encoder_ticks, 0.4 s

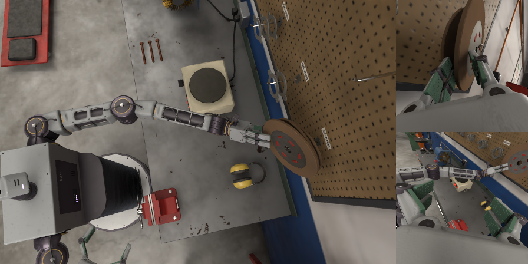R joints 64 80 0 129 -54 73 15, 348 -208 567, 53 75 -40, 79 -61 -9, 112. L joints 89 8 -85 34 72 29 -124, 937 11 462, 72 -48 50, -69 -45 57, 40. Torso joints 354. Camera 637 -125 1424, 4 21 -98, 98 -20 0
2771,2955,2050,3521,1429,2876,2220,112,3056,2135,1083,2435,2868,2382,635,40,354

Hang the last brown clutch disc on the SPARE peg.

2772,2948,2051,3521,1424,2881,2224,112,3025,2170,1117,2469,2947,2326,530,40,354
